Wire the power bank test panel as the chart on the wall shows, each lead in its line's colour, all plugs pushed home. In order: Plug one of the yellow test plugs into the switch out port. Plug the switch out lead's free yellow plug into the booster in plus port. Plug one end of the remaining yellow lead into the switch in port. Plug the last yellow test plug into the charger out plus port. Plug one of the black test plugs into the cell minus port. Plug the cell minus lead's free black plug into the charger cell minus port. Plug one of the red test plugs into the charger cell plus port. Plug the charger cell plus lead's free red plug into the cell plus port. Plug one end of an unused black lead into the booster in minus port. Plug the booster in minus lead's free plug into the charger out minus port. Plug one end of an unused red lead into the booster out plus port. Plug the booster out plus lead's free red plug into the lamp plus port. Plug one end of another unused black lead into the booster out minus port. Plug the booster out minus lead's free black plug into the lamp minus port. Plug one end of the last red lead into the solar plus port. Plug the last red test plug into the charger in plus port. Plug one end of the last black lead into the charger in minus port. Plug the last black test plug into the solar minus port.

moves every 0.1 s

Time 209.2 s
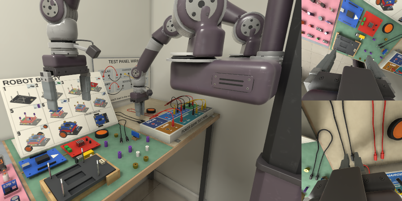C515 R489581462502600500564499576019e530472446 L449536360500600500547500588094e487420357

R506513497500501501500
R510526494500502500500
R509526494500502500500
R504517497
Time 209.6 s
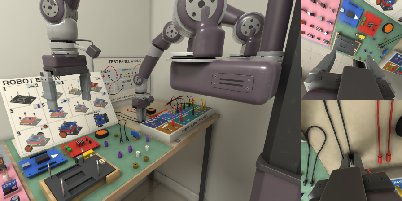C515 R491590460501600500566499575018e530477445 L449536360500600500547500588094e487420357

R502509499
R502509500500500500497
hold
hold
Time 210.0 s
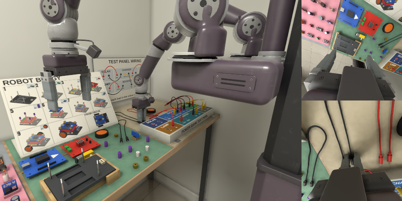C515 R491590460500600500566500575016e530478445 L450536360500600500547500588094e487420357

hold
hold
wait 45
R502506501
R502488501
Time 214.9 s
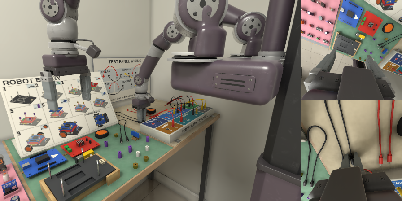C515 R491590460500600500566500575015e530478445 L449536360500600500547500588094e487420357

R501467501
R500450501501499502497
R503449503502499504500
R513460514502498504497
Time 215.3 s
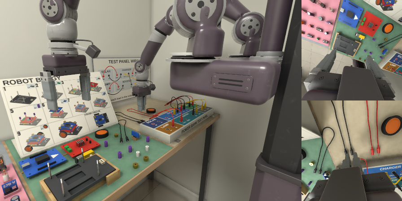C515 R492571461497600502565501576008e533462444 L449536360500600500547500588094e487420357

R523474527502498504500
R530487536503499504497
R534496537503499503500
R535507526503498503500
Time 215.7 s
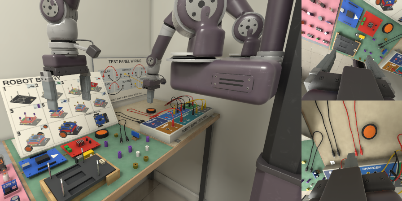C515 R504567475491599505563502577000e542453452 L449536361500600500547500588094e487420357

R533517513504498503500
R527530501504499503500
R519539492504499504500
R513534491503499503500
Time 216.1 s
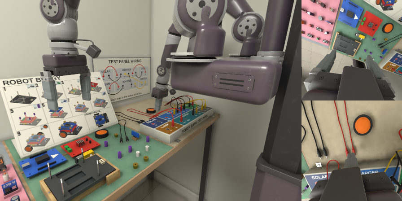C515 R514581475486598510562501579000e545459455 L449536360500600500547500588094e487420357

R508521493502499503500
R507507495
R508498495
R507493495
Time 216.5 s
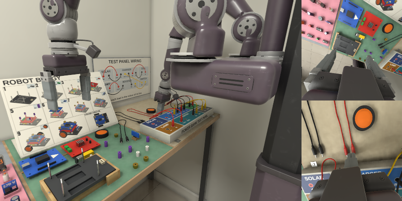C515 R517583473484598511561501579000e546462454 L449536360500600500547500588094e487420357

R506491495
R507491495
R507491496
R508493495
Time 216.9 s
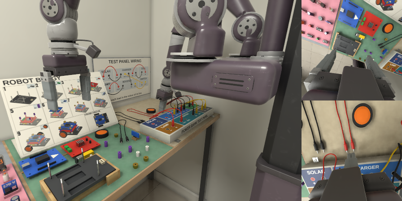C515 R519579471483598511561501579000e548458452 L449536360500600500547500588094e487420357

R508494495
R505495496e498494501 Le501500500
R503495498e494493503 Le502501500
R501488500e494486504 Le502501500
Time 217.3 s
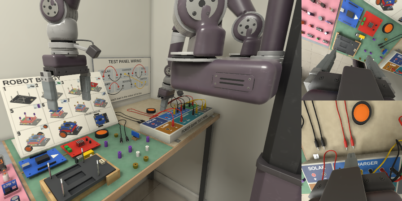C515 R521577470484598511561502579000e548456452 L449536360500600500547500588094e487420357

R501478500
R509467493500498500500
R519464484501496499500
R529473474501495499500
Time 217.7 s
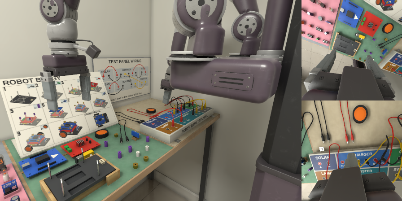C515 R526564466483598511558501581000e552443449 L449536360500600500547500588094e488420357

R536488467500496499500
R539496465500496499500
R539501465500495500500
R535512469499495500500
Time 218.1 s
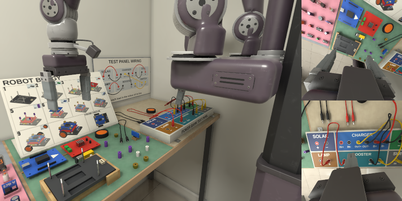C515 R541563451483598510553500585000e558438442 L449536360500600500547500588094e488420357

R528522475499495499500
R517525486500495499500
R507521495501496500500
R502512500500498500500
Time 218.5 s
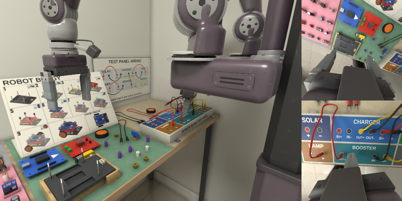C515 R547573446483598510547500588000e556446441 L449536360500600500547500588094e488420357

hold
R501499500
hold
hold
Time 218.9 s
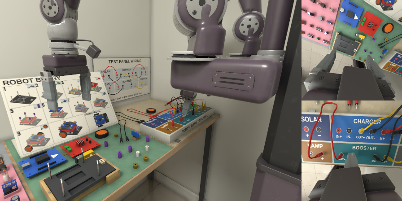C515 R547573446483598509547500588000e555447442 L449536360500600500547500588094e488420357

hold
R494480503500500500519
R485463507
R470469509499502499500
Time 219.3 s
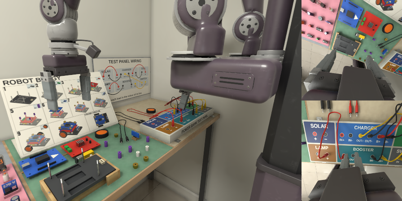C515 R543563448483598509548500588019e558440440 L449536360500600500547500588094e487420357

R457485511497503498500
R449496513496504497500e478502503
R448500514496505496500e476508504
R448501513497505496500e477514503 Le501502500
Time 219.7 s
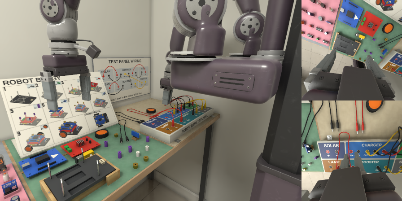C515 R521562454489599505554502584019e550439441 L449536360500600500547500588094e488420357

R450501512498505497500
R451503512498505497500
R453510512498505497500
R458523511498505497500
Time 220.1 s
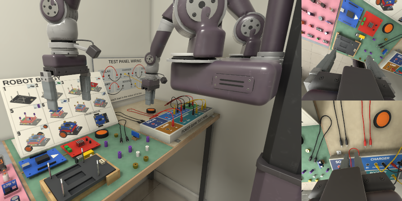C515 R500565459495600502560501580019e540448443 L449536360500600500547500588094e488420357

R464533509498505497500
R473532507498504497500
R481526506499503498500
R491515503500502500500
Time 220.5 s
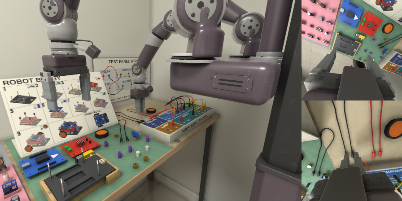C515 R489578462501600500564499577019e531466446 L449536360500600500547500588094e488420357

hold
hold
hold
hold
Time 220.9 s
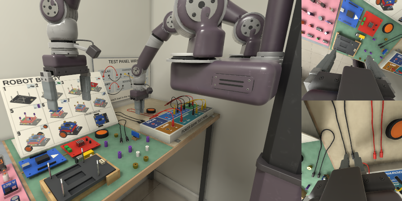C515 R489578462500600500564500577019e530468446 L449536360500600500547500588094e488420357

hold
R506513497500501501500
R511526494500502501500
R510526495500502500500
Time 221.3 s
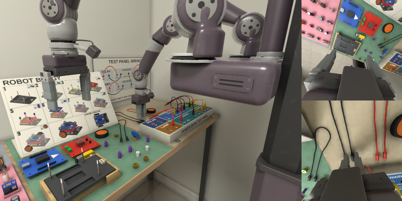C515 R491585460500600500566500575019e530472445 L449536360500600500547500588094e488420357

R504517498
R501509500
R501504500
hold
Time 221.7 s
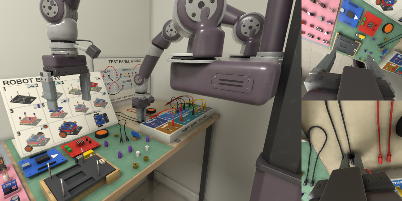C515 R491589460500600500566500575019e530476445 L449536360500600500547500588094e488420357

hold
R502499500500500500497
R502499500500500500496
hold
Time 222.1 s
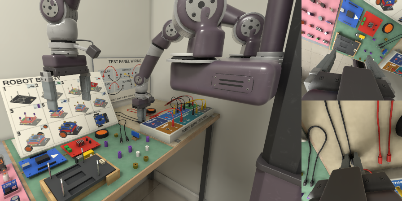C515 R491589460500600500566500575015e530476445 L449536360500600500547500588094e488420357

R501499500500500500497
hold
R501500500500500500497
hold
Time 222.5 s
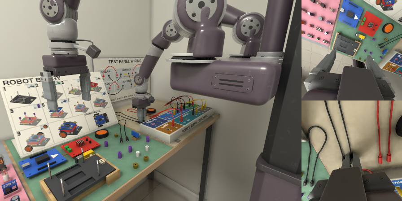C515 R491589460500600500566500575011e530476445 L449536360500600500547500588094e488420357

hold
R501496500500500501496
R501478500500500501509
R501459500
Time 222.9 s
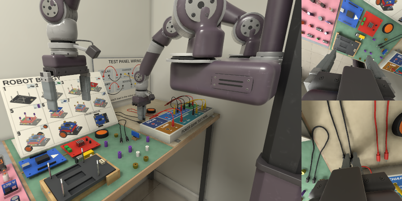C515 R491583460499600500566501575011e530473445 L449536360500600500547500588094e488420357

R501449500501499502500
R503449503501499503500
R512460515502498504500
R523475527502498504500
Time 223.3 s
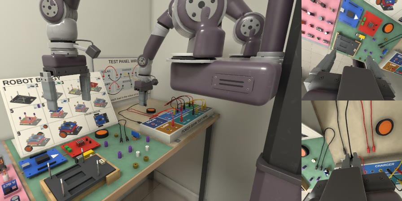C515 R494565464493600503564502577011e536455445 L449536360500600500547500588094e488420357

R530488535503499504500
R533496537504499503500
R534507528504499503500
R532518515504498503500
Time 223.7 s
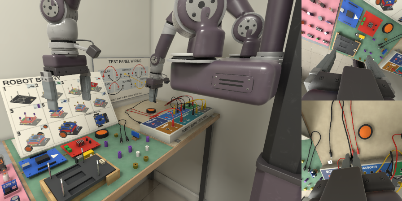C515 R508566477488599507563502578011e544450453 L449536360500600500547500588094e488420357

R526531501504498504500
R519539492504499504500
R512533492503499504500
R507520494
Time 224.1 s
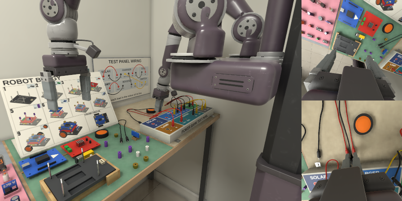C515 R514580475483598511561501579011e545459455 L449536360500600500547500588094e488420357

R507507495
R508498494500500501500
R507493494
R507491495500500500509e501490499
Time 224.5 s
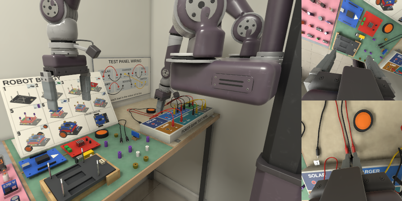C515 R516580473481597512561502579012e545458454 L449536360500600500547500588094e488420357

R509492494e499490501 Le497498501
R509492493e499490501 Le499500500
R508493494e500492500 Le502501500
R507493495e501492500 Le502501500
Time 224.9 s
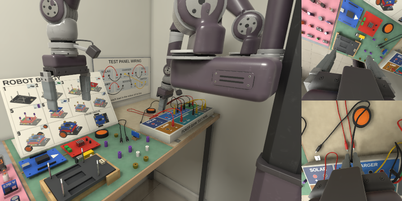C515 R519576471482598512561502579012e545454454 L449536360500600500547500588094e487420357

R506495496
R504495498
R502487500
R502477499
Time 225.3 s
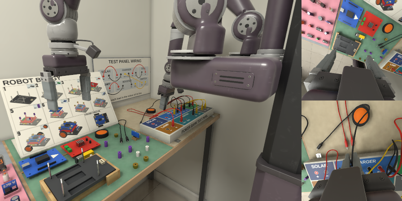C515 R521572470482598512561501579012e546451453 L449536360500600500547500588094e488420357

R508467493500498500500
R518464484500496500500
R529474474500495500500
R537488468500495499500
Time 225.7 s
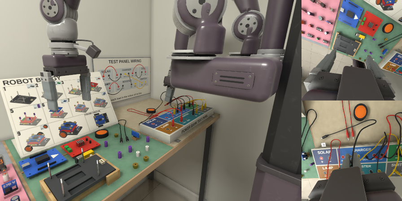C515 R529560462481598511557501582012e552438448 L449536360500600500547500588094e488420357

R540496465500496499500
R539501465499496500500
R535513469499495500500e493510497 Le501500500
R528523476500495500500
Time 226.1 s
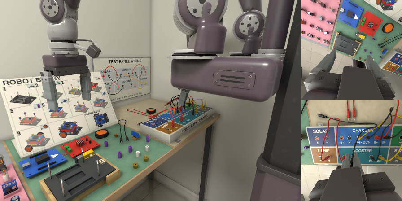C515 R545564448481598510551501586012e554437444 L449536360500600500547500588094e488420357

R516525487500495499500
R506521496500496500500
R502512499500498500500
hold
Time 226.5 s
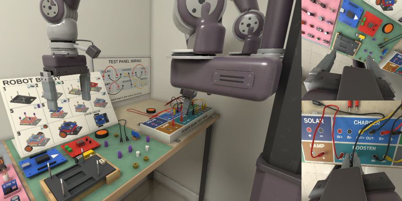C515 R547571446481598509547500588012e550446445 L449536360500600500547500588094e488420357

R501499500
hold
hold
hold
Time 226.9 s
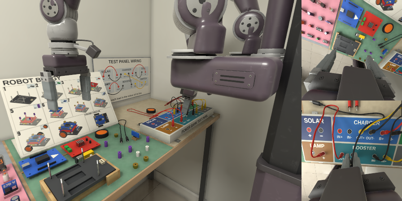C515 R547571446481598509547500588012e550446445 L449536360500600500547500588094e488420357

R498503502499500498490 Le506504500
R496507503499499496500
R497506502499499497500
R499503501
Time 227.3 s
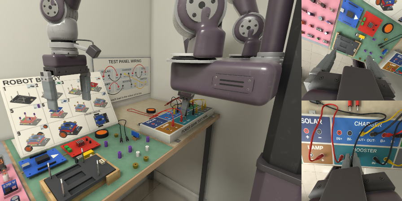C515 R545573447485599508546500589011e549448445 L449536360500600500547500588094e489421357

R501504500
R502506500
R502508499
R501510500
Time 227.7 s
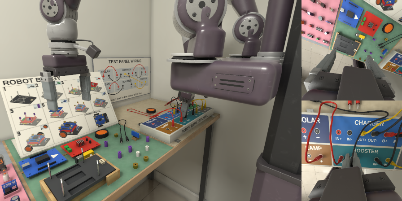C515 R545576447485599508546500589011e549450446 L449536360500600500547500588094e489421357

R501512500
R502513500
R502510500
hold
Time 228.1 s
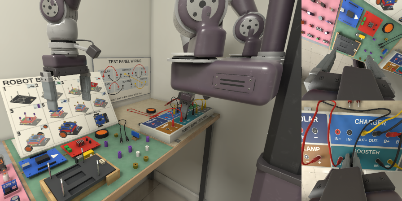C515 R545578447485599508546500589011e548453446 L449536360500600500547500588094e489421357

R501505501
R501502501
hold
hold
hold
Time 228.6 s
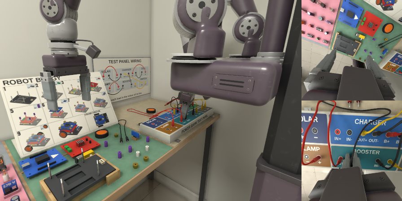C515 R545578447485599508546500589011e548453446 L449536360500600500547500588094e489421357

R501500500
R501498500
hold
hold
hold
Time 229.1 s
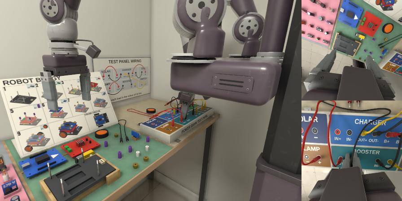C515 R545578447485599508546500589011e548453446 L449536360500600500547500588094e489421357

R501498500500500500510
R501498500500500500508
hold
hold
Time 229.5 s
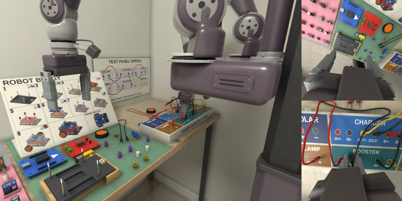C515 R545578447485599508546500589019e548452446 L449536360500600500547500588094e489421357

R501494500
R501484500
R500474501
R497468502
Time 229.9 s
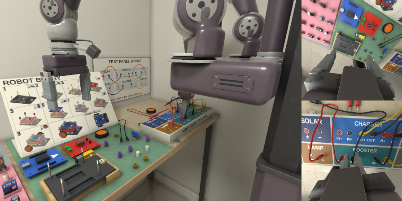C515 R545571447485599508546500589019e550446445 L449536360500600500547500588094e489421357

R490470503499506500500
R480477504497515500500
R471486504495524500500
R466495503494532500500
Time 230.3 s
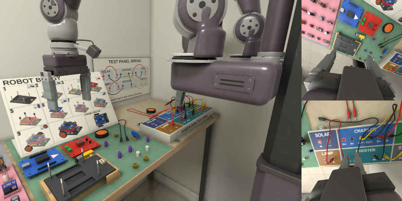C515 R537562449486599507563503578019e552436442 L449536360500600500547500588094e489421357

R465499503493536500500e482503498 Le501500500
R465500503493537500500e478504502 Le502500500
R465500503494536500500
R467501502495534499500
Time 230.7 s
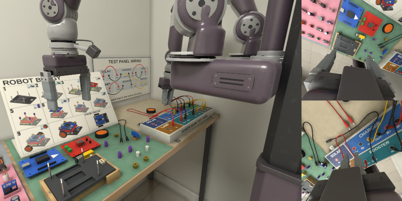C515 R522562450490599504594508534019e543438442 L449536360500600500547500588094e490422357

R468501502496534499500
R467501503497536499500
R467505502497538499500
R470512502497537499500
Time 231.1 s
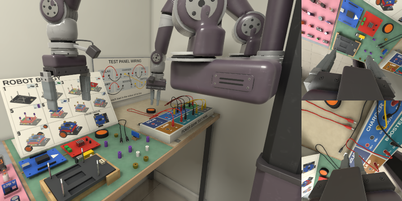C515 R507563451495600503598506482019e536442441 L449536360500600500547500588094e490422357

R474520502497537499500
R480526502497537498500
R485528502498535498500
R489525501499529499500
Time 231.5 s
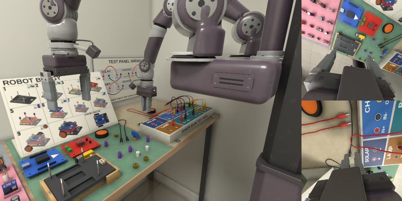C515 R497573452500600500575501434019e529455442 L449536360500600500547500588094e490422357

R493518500500520500500
R498508500500510501500
hold
hold
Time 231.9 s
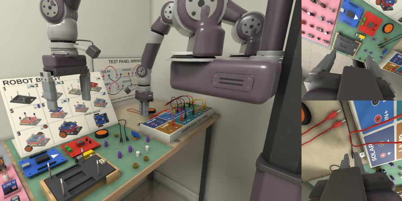C515 R495578452500600500562500421019e527460442 L449536360500600500547500588094e490421357

hold
R499514497500501500500
R496528495500502500500
R497527496
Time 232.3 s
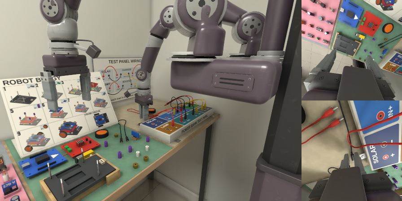C515 R494584451500600500560500420019e526466442 L449536360500600500547500588094e490422357

R500517498
R502509499
R502504500500500500497
R501501500
